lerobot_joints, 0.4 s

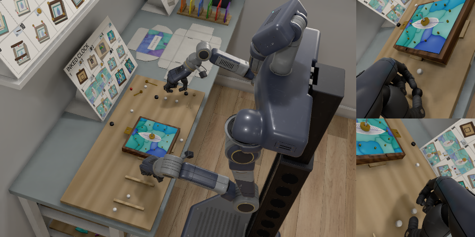R joints 89 37 -85 111 53 -75 -21, 425 -258 96, 0 -1 -100, 85 53 0, 14, tips 17 26 106, 17 67 107, 6 43 73, -10 40 65, -21 39 59. L joints 11 -8 1 120 26 -85 -44, 368 174 55, 0 0 -100, -81 59 0, 5, tips 17 -32 107, 18 -60 108, 6 -44 64, -10 -41 57, -22 -41 52. Torso joints 608. Base. Camera 95 982 1330, 16 -65 -74, -95 -30 6
{"right_j1.pos": 88.9, "right_j2.pos": 37.5, "right_j3.pos": -84.7, "right_j4.pos": 110.9, "right_j5.pos": 53.0, "right_j6.pos": -74.7, "right_j7.pos": -21.3, "right_grip.pos": 14, "right_thumb_x.pos": 16.8, "right_thumb_y.pos": 26.5, "right_thumb_z.pos": 105.8, "right_index_x.pos": 17.3, "right_index_y.pos": 67.3, "right_index_z.pos": 106.8, "right_middle_x.pos": 6.4, "right_middle_y.pos": 43.3, "right_middle_z.pos": 73.3, "right_ring_x.pos": -9.6, "right_ring_y.pos": 40.3, "right_ring_z.pos": 65.2, "right_little_x.pos": -21.3, "right_little_y.pos": 39.2, "right_little_z.pos": 59.0, "left_j1.pos": 10.9, "left_j2.pos": -8.4, "left_j3.pos": 0.8, "left_j4.pos": 120.1, "left_j5.pos": 26.5, "left_j6.pos": -85.2, "left_j7.pos": -43.8, "left_grip.pos": 6, "left_thumb_x.pos": 17.0, "left_thumb_y.pos": -31.7, "left_thumb_z.pos": 106.9, "left_index_x.pos": 18.5, "left_index_y.pos": -60.0, "left_index_z.pos": 108.3, "left_middle_x.pos": 6.3, "left_middle_y.pos": -44.2, "left_middle_z.pos": 63.5, "left_ring_x.pos": -9.7, "left_ring_y.pos": -41.4, "left_ring_z.pos": 56.6, "left_little_x.pos": -21.8, "left_little_y.pos": -41.5, "left_little_z.pos": 51.6, "t1.pos": 607.6, "forward.pos": 0.0, "left.pos": 0.0, "turn_left.pos": 0.0}

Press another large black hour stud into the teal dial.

{"right_j1.pos": 92.6, "right_j2.pos": 44.4, "right_j3.pos": -82.7, "right_j4.pos": 96.0, "right_j5.pos": 75.5, "right_j6.pos": -78.6, "right_j7.pos": -57.8, "right_grip.pos": 16, "right_thumb_x.pos": 16.8, "right_thumb_y.pos": 25.1, "right_thumb_z.pos": 106.9, "right_index_x.pos": 17.2, "right_index_y.pos": 68.9, "right_index_z.pos": 107.2, "right_middle_x.pos": 6.4, "right_middle_y.pos": 43.3, "right_middle_z.pos": 73.8, "right_ring_x.pos": -9.6, "right_ring_y.pos": 40.3, "right_ring_z.pos": 66.6, "right_little_x.pos": -21.2, "right_little_y.pos": 39.2, "right_little_z.pos": 59.6, "left_j1.pos": 4.7, "left_j2.pos": 6.3, "left_j3.pos": -5.1, "left_j4.pos": 111.8, "left_j5.pos": 27.6, "left_j6.pos": -91.4, "left_j7.pos": -41.4, "left_grip.pos": 0, "left_thumb_x.pos": 18.5, "left_thumb_y.pos": -41.4, "left_thumb_z.pos": 102.0, "left_index_x.pos": 20.3, "left_index_y.pos": -49.3, "left_index_z.pos": 102.7, "left_middle_x.pos": 6.3, "left_middle_y.pos": -44.6, "left_middle_z.pos": 62.9, "left_ring_x.pos": -10.2, "left_ring_y.pos": -42.7, "left_ring_z.pos": 55.8, "left_little_x.pos": -21.4, "left_little_y.pos": -41.3, "left_little_z.pos": 51.7, "t1.pos": 607.6, "forward.pos": 0.1, "left.pos": 0.0, "turn_left.pos": 0.0}
